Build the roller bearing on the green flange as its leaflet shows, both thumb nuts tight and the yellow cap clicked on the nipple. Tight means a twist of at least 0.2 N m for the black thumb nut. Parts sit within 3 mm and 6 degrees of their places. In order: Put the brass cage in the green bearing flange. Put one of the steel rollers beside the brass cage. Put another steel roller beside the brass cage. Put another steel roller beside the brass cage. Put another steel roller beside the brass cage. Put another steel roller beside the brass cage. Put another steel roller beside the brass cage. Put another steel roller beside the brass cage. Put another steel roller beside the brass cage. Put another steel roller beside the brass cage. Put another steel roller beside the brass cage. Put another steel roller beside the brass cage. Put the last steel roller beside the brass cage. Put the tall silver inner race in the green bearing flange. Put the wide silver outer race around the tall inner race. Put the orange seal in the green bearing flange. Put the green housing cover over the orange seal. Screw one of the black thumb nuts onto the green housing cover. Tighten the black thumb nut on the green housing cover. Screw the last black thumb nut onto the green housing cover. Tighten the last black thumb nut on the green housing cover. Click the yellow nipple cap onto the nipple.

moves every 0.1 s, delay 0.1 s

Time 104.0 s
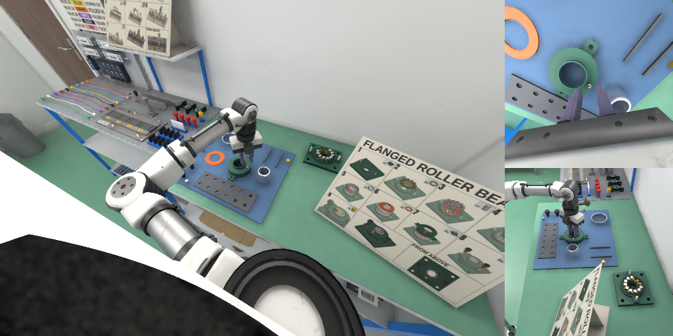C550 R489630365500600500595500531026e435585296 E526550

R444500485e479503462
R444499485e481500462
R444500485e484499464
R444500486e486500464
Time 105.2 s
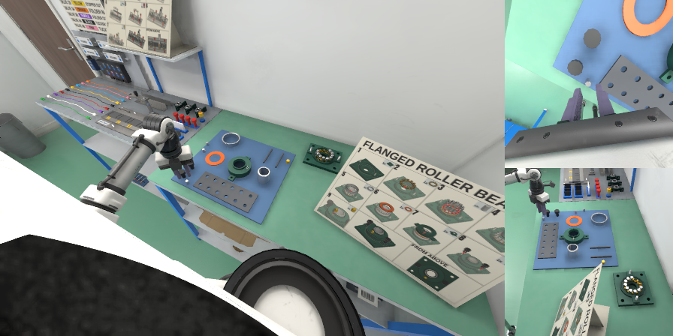C550 R436633351500600500595500531026e422587262 E526550

hold
hold
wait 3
R500504500
R500509500
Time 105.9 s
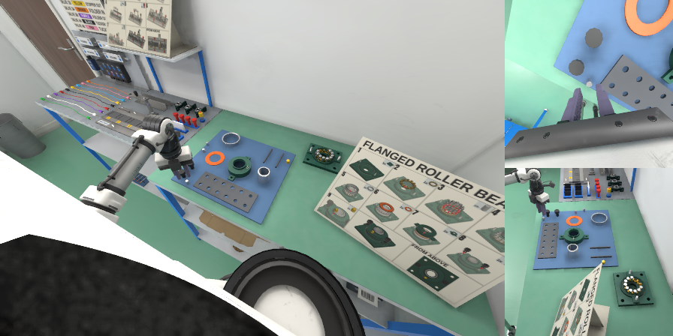C550 R436634351500600500595500531026e422587262 E526550

R500516500
R501520500
R501518500
R500512500
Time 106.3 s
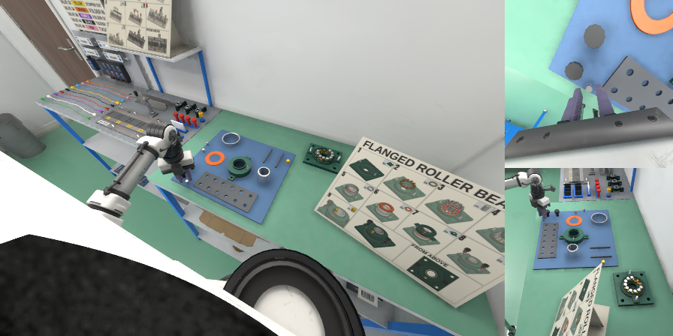C550 R436641351500600500595500531026e422591262 E526550

R500506500
hold
hold
R500500500500500500482
hold
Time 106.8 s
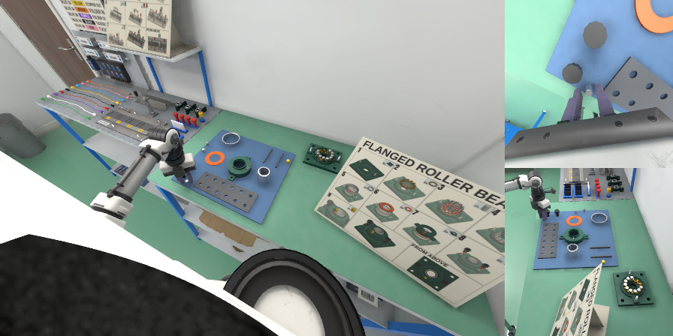C550 R436642351500600500595500531025e422592262 E526550

hold
hold
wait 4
R500492500
R503483501e499490502
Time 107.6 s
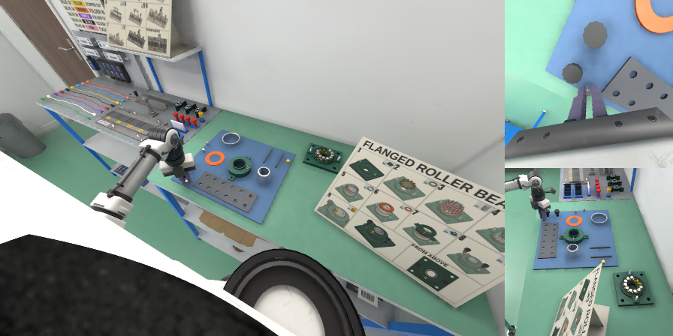C550 R436641351500600500595500531012e422591262 E526550

R515476504500499500500e499485507
R529476508500497500500
R542483513500496500500
R551491516500495500500
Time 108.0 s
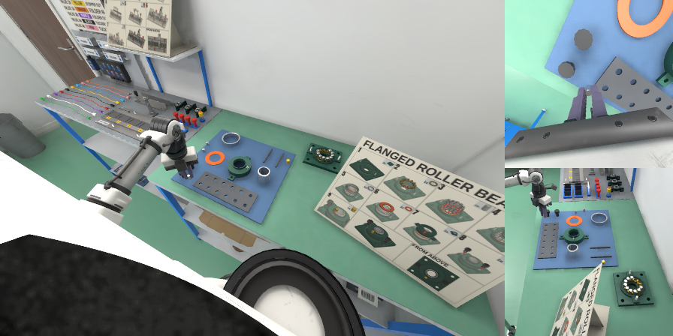C550 R444632353500600500594500534012e423586268 E526550

R555497516500495500500e509499532
R555498516500495499500e511497534
R555498516500495499500
R555498516500494499500
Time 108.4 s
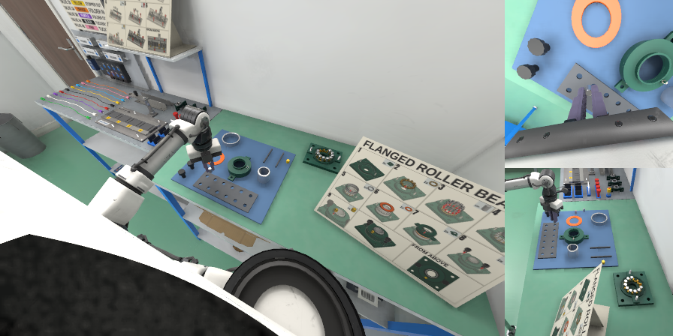C550 R469631361500600500591500541012e427586282 E526550

R555499516500495500500
R555499516500495500500
R555498516500495500500e523496538
R555498516501495499500e525494537
